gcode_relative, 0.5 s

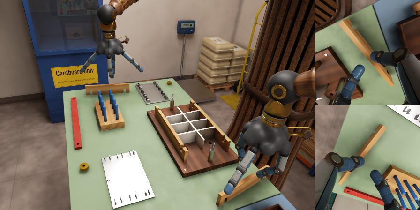R 643 -360 971, -2 1 -100, 30 95 0, 24, tips 0 -22 179, 146 0 157, 0 22 179, -146 0 157. L 353 366 942, 0 -1 -100, -36 93 -1, 24, tips 0 22 178, 146 0 157, 0 -22 178, -144 0 159. Base. Camera 829 722 1475, -32 -78 -53, -94 35 5

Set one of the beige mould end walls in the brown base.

T1 G91 G1 X4.9 Y-11.3 Z-27.4 A-0.4 B-0.9 C-1.1 S23.7
T2 G91 G1 X0.0 Y0.0 Z0.0 A0.0 B0.0 C0.0 S23.6
